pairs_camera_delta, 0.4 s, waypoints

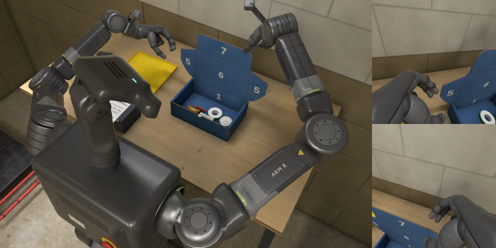R 201 -249 1108, -43 36 83, 52 -65 56, 35, tips 14 22 124, 23 72 125, 6 72 125, -10 40 66, -22 39 60. L -68 -269 1288, 56 76 34, -54 64 -54, 39, tips 15 -20 124, 23 -74 126, 6 -74 126, -10 -40 66, -21 -39 59. Base. Camera 1870, 0 -64 -77

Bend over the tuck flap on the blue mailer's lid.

R: position x=+1 y=-4 z=+3 rotation rx=-0.2 ry=+0.2 rz=+0.9 grip=+1 thumb thumb_x=+0 thumb_y=+0 thumb_z=+0 index index_x=+0 index_y=+1 index_z=+0 middle middle_x=+0 middle_y=+0 middle_z=+0 ring ring_x=+0 ring_y=+0 ring_z=+0 little little_x=+0 little_y=+0 little_z=+0 | L: position x=+30 y=-30 z=+5 rotation rx=-5.6 ry=+6.4 rz=-5.9 grip=+1 thumb thumb_x=+0 thumb_y=+0 thumb_z=+0 index index_x=+0 index_y=+0 index_z=+0 middle middle_x=+0 middle_y=+0 middle_z=+0 ring ring_x=+0 ring_y=+0 ring_z=+0 little little_x=+0 little_y=+0 little_z=+0 | base forward=+0 left=+0 turn_left=+0.0
